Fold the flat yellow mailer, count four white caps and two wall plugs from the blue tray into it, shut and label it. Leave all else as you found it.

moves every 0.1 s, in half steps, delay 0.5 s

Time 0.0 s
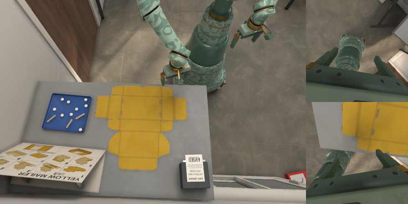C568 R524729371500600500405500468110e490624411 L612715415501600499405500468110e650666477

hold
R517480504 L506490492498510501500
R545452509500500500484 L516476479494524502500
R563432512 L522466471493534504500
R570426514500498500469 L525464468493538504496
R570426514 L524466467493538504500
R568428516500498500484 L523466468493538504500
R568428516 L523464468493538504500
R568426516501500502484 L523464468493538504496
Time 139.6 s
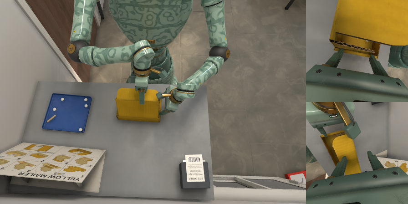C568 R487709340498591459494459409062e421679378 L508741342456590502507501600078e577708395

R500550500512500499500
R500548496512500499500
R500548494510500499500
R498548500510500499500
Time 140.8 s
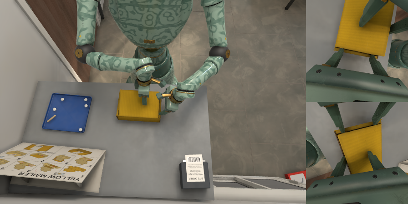C568 R488739352499598479494479402063e422695388 L508741342456590502507501600079e577707395

R498508500504500500500
hold
R498502498 L498518504
R488474493506500498500 L502482500
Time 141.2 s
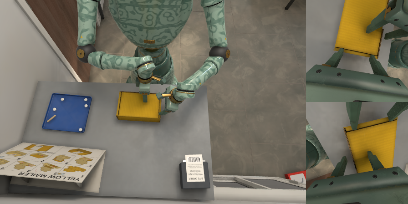C568 R488745358499598478494478403063e421700391 L508741342456590502507501600079e577708395

R471442486508500496493 L510444493500500496500e509478479
R450434475511500491500 L517436479488498499500
R432448468515500487481 L526462468476500501497
R422458463517498485500 L530490460468502504500
R417460461517498485482e439476512 L533502454464502504495
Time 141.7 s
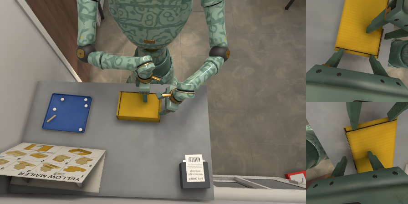C568 R488745358499598478494478403062e421700391 L508741342456590502507501600079e577708395

R420460463517498485500e447478511 L535508452464500504500
R426464466515498487482 L535508452462500506495
R453476479510500491500 L535508452462500504500
L535508452462500504495
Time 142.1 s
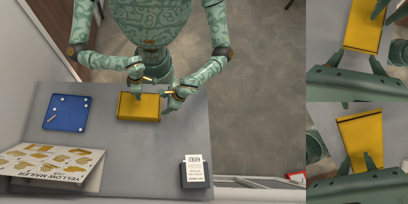C568 R479734353505599486493486401036e411693389 L511732338457590495507509599076e580705393

R500500500 L535508454462500504500
L537506454460502504495
L537506452460502504500e504516534
L535506452462500504495
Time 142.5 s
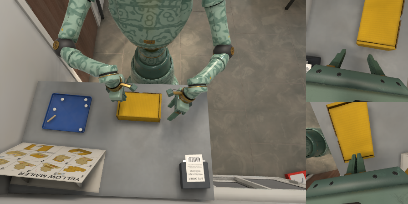C568 R462726345516599498494499400000e399688391 L518733328454584473507534594066e583709400

L535506454462500506500
L535504456460500506495
L537504456460500504500
L535504456462500504495
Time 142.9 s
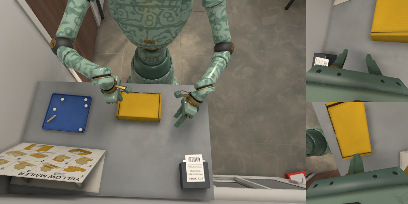C568 R460725344518598499494500400000e398687391 L525734319451574454507555583056e585712407

L535502456462500506500
L535502456462502506495e496498492
L537504456462500504500e479504487
L539504456462498504495e455512483
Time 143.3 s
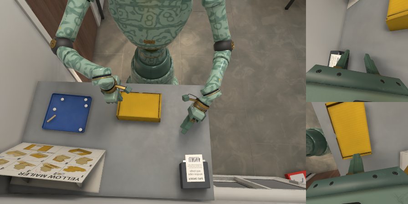C568 R460725344517598499494500400000e398687391 L532735309448558437506576565046e586714412

L541500453462498504500e430514472
L536498460464500504500e407510459
L517502479476500503500e428504470
hold
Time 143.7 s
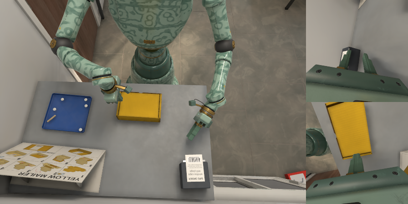C568 R460725344517598499494500400000e398687391 L541736298445534424503592539036e587713411

hold
L500498502500500498495
L500500500
L500500500500500500500
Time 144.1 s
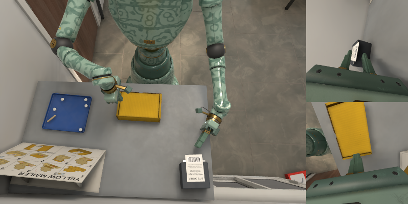C568 R460725344517598499494500400000e398687391 L549736289444511418500599513031e573715405

hold
hold
hold
hold
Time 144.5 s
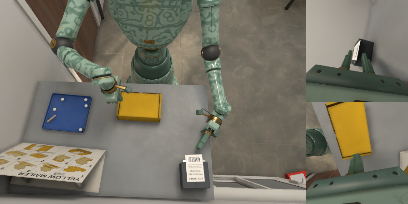C568 R460725344517598499494500400000e398687391 L549737288444507417500600509026e570715404

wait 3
R500498502 L500498502
hold
L500498502
hold
hold
L495502490512508501500
L493506478522514503500
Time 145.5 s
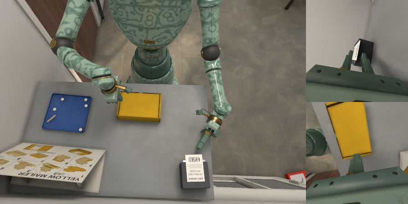C568 R460725344517598499494500400000e398687391 L549737288444507417500600509026e570715404

L492506470526516504500
R500500502 L490508471524514503500
L484504471514510501500
L480502471506504500500
L483500481
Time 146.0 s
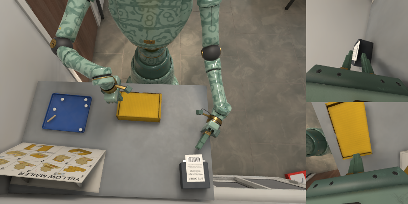C568 R460725344517598499494500400000e398687391 L549737288443510419500599512026e571714402

hold
hold
hold
hold
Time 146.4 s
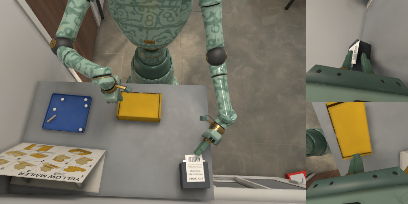C568 R460725344517598499494500400000e398687391 L547738281435520427499596527026e572705390

L500498500500500500474
hold
hold
hold
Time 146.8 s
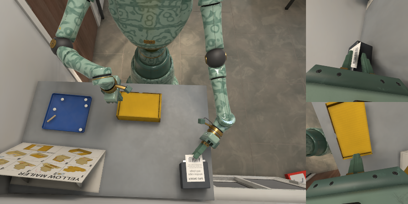C568 R460725344517598499494500400000e398687391 L544738279434521427499596528026e570701386

L502508504
L511476511
L519440523
L503422544
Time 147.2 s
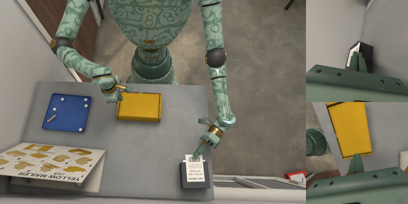C568 R460725345517598499494500400000e398687391 L544736278434520427499596527000e570701386

L476432560
L446458569500502502500
L428480572500504502500
L420492575
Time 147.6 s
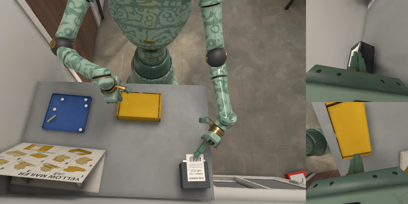C568 R460725344517598499494501400000e398687391 L546733279435521427500596528000e571703388

L420494575498504502500
L420496575498504502500
L420496575500504500500
L420494573500504500500
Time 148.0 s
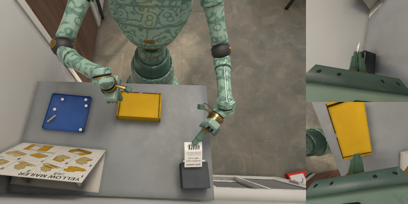C568 R460725344517598499494500400000e398687391 L539722292434521428500596528000e581711403

L422494573
L422496573500504502500e451526553
L422496573e443524556
L422494573498504500500e439520556
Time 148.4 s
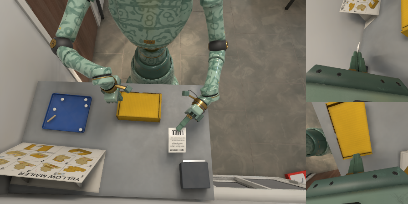C568 R460725344517598499494500400000e398687391 L523721307433521429500596528000e580717415

L422494573
L422496573500504500500
L422496573
L422496573e432500562
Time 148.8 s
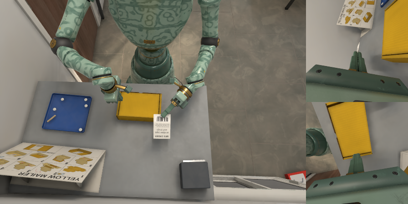C568 R460725344517598499494500400000e398687391 L509721321432521430501596528000e573723426

L424496571500502500500e439496560
L447496549
hold
L498500502
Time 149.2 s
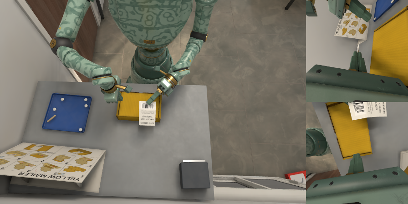C568 R460725344517598499494500400000e398687391 L490720338430521432502596528000e560726438

L502500500500502502500
hold
hold
hold
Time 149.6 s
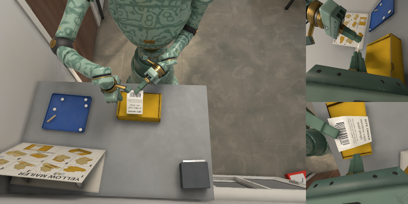C568 R460725344517598499494500400000e398687391 L477719350429521432502596528000e548726450

L500524506
L499548512
L499552516
L501544516500498500500
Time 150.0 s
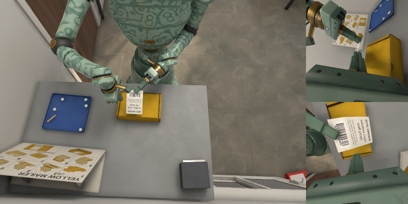C568 R460725344517598499494500400000e398687391 L477719350429520433501596528000e549726450

L501536514
R504502500500500502500 L501532514
R532514502499500510500 L501528512
R562528504497500518500 L502524508
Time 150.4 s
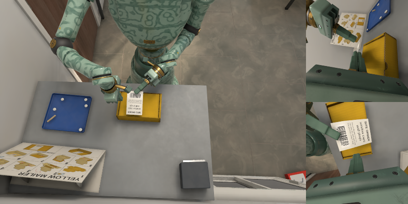C568 R460725344517598499494500400000e398687391 L477726352429520433501596528000e551726451

R574540504495498524500 L502522506
R566548502495498522500 L500520506
R542558503497500514500 L500512504
R520564503 L500504502
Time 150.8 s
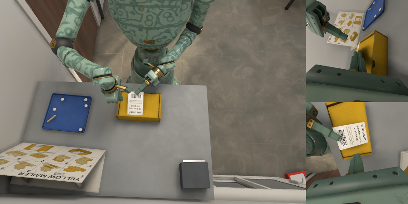C568 R460725344517599499494500400000e398687391 L477733354429520432501596527000e555726453

R506554502e515534519
R500534502e507526516
R498520500
hold
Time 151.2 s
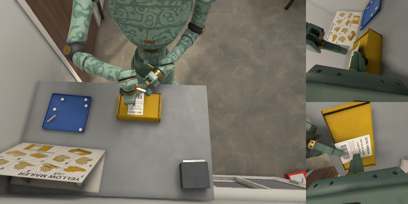C568 R474733345502600497495498400000e413688385 L477738355429520432501596528000e558726453

hold
L500500498500500500500
hold
hold
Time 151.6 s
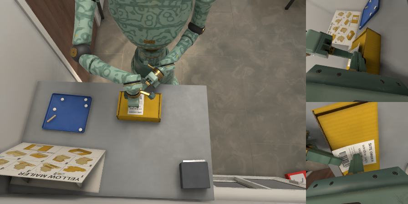C568 R477743345500600497494497400000e417694387 L477739356429521432502596528000e558726452

hold
L500500498500500500500
hold
hold
hold
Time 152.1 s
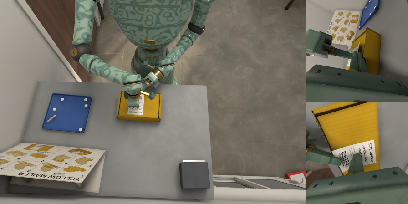C568 R477743345500600497494497400000e418694387 L477740355429522433502596529000e558726452

R498514502 L500500498500500500510
R498510502
R498506502 L500502502
L501498510498500500500
L499492518498502500500
L500492528502502500500
R498502502 L508488532508502500500
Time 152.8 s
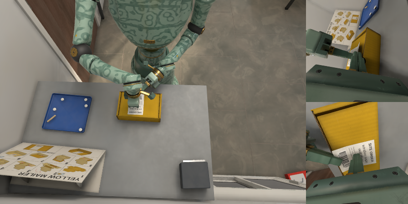C568 R477743345500600496494496400000e418694387 L477739355430522432502596529003e557726452

R498492502 L538480528516512503500
R498484502500500500524 L569468518520522507520e610492467
L591460507521522509500e635480448
R500500500500500500530 L598456496517518509519e639466444
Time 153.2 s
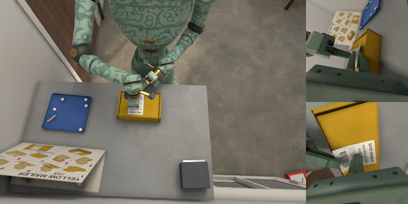C568 R477743345500600496494496400000e417694387 L477738357429521432501596528010e558726454

R498514500 L600456490514516507500e641448441
R498522500 L601458488514514507513e639430442
R500516500 L601458488514514507500e631414448
R500508502 L595462488512514507513e608414461
